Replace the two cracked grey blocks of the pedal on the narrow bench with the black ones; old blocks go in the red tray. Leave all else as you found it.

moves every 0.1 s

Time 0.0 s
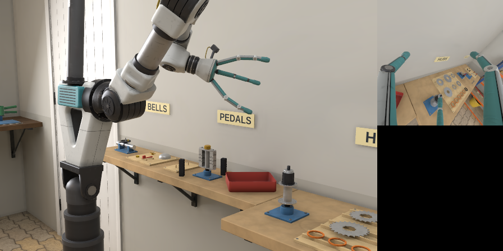C509 R555522580595529485484501401175t500404700i583548700m417548700e497463511

R498499500
R496500501505500502500t500506500i495497500m505497500
R494501502514499506500t500512500i490494500m510494500
R490503503529500513500t500512500i490494500m510494500
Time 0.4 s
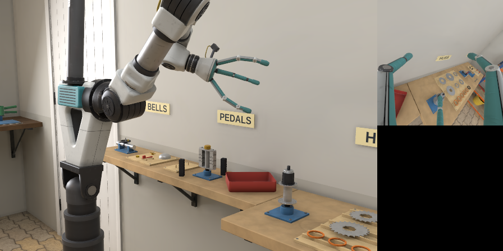C509 R554522581593534488485508402160t500414700i575543700m425543700e497465509

R487506503544501520500t500511500i491495500m509495500
R485508505551503525500t500511500i490495500m510495500
R486509507552504527500t500511500i491495500m509495500
R487509510549506528500t500511500i491495500m509495500
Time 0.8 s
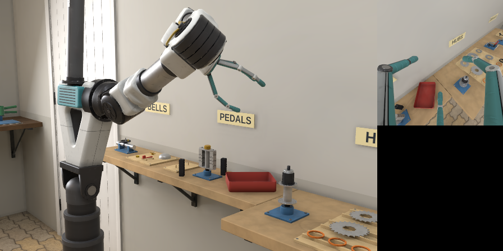C509 R549527583580559511473553420132t500428700i563537700m437537700e505491491

R487510513546507529500t500511500i491494500m509494500
R487510516544509531500t500511500i491494500m509494500e561622525
R487511519543511533500t500511500i490494500m510494500e559623545
R488513526544515539500t500511500i490495500m510495500e548611555
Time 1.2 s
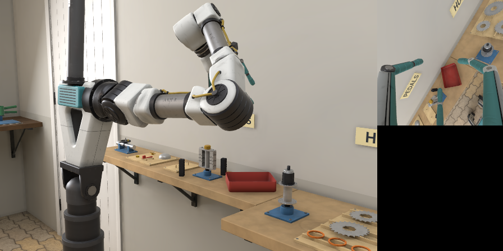C509 R545532590559571538444570456103t500443700i551529700m449529700e522527493

R489515536544519544500t500511500i490495500m510495500e534595553
R492514551539522546500t500512500i490494500m510494500e521558539
R495512561530523542500t500512500i490494500m510494500e513521523
R497508557518520531500t500512500i490494500m510494500e509489512
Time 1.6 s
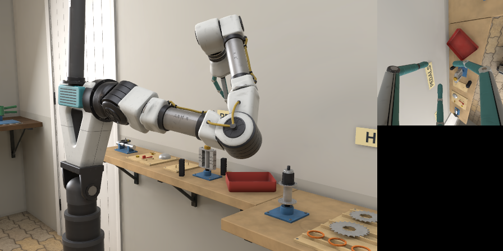C509 R541537607534575558409542499073t500459700i538522700m462522700e531548507

R498505546508516520500t500512500i489494500m511494500e514486519
R498502537502512512500t500512500i489494500m511494500e521495537
R499501534499510510500t500512500i489494500m511494500e525504549
R499501534498510509500t500506500i495497500m505497500
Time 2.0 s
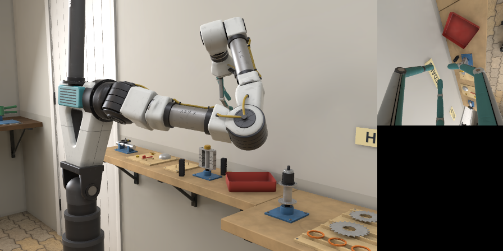C509 R541539619529578555404526513041t500475700i524514700m476514700e537545518

R496504535494514511500t500503500i495497500m505497500
R490508537490518513500t500505498i494496498m506496498e521485566
R486511541485522516500t500501500i499499500m501499500e518465562
R483514540482524516500i499500500m501500500e512449550
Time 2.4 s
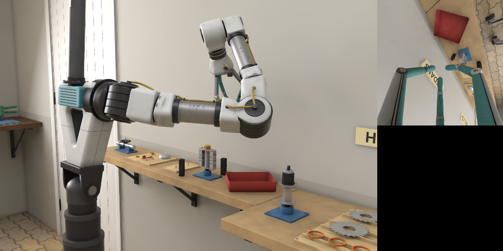C509 R538543630525588540405514529033t500478699i520512699m480512699e545541540

R480515531479525514500e505436539
R478517523477525512500e500435536
R477521520474526512500
R471530522470530512500e491441552
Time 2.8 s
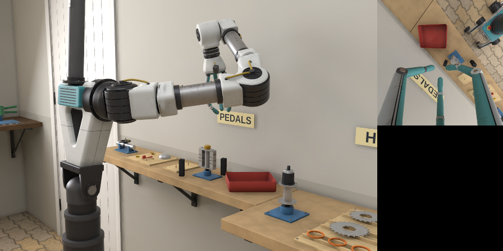C509 R530549637519598509415512552034t500477700i520512699m480512699e546520555

R467538526469534512500e487449562
R467546531482530511500e489464542
R472550534500523511500e497493515
R482550528513513509500
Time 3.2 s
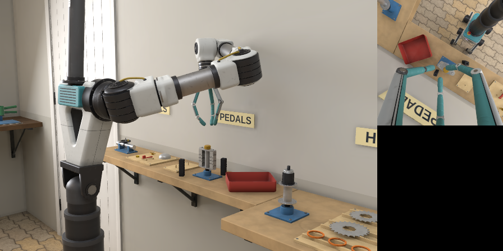C509 R520564646505599486433514573034t500477700i520512699m480512699e542507572

R490545519517506507500
R495537510513502504500
R497527505
R497517502
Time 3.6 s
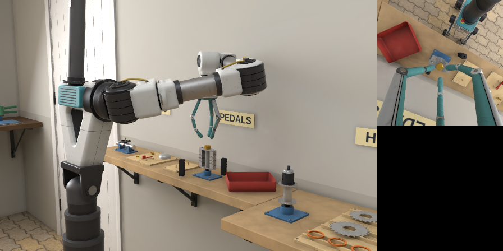C509 R518576650500600500436500576034t500477700i520512699m480512699e544514567

hold
R498504501e500501497
Re499495497
hold
